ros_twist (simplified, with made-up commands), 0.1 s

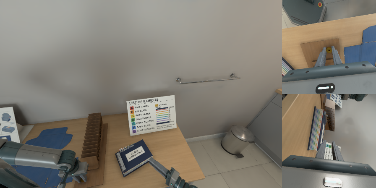R 454 85 102, 34 94 -5, 2 5 100, 24. L 239 456 23, 0 0 -100, -50 86 0, 24. Base. Camera 136 33 851, 75 29 -59, 36 -93 0

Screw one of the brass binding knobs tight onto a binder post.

right_twist: {linear: {x: 0.000, y: 0.000, z: 0.000}, angular: {x: 0.00, y: 0.00, z: 0.00}}
right_gripper: {position: 0.024}
left_twist: {linear: {x: 0.017, y: -0.018, z: 0.157}, angular: {x: 0.00, y: 0.00, z: 0.23}}
left_gripper: {position: 0.017}
cmd_vel: {linear: {x: 0.000, y: 0.000}, angular: {z: 0.00}}
